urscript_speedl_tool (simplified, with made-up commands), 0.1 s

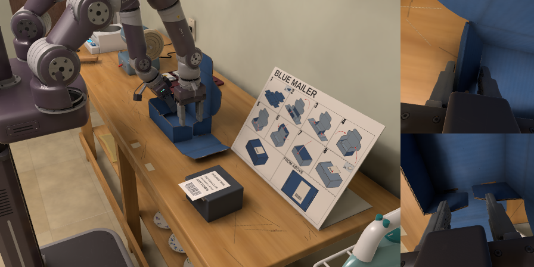R -30 647 1161, 1 100 0, 88 -1 48, 54. L -106 690 1342, 44 87 21, 48 -4 -87, 36. Base. Camera 724, 0 52 86, 100 0 0

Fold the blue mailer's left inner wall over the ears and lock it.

right: speedl(in_tool([0.000, 0.000, 0.000, 0.00, 0.00, 0.00]), a=5)
right: rq_move(108)
left: speedl(in_tool([0.007, -0.018, 0.004, 0.08, 0.57, 0.03]), a=5)
left: rq_move(183)
set_base([0.000, 0.000, 0.00])
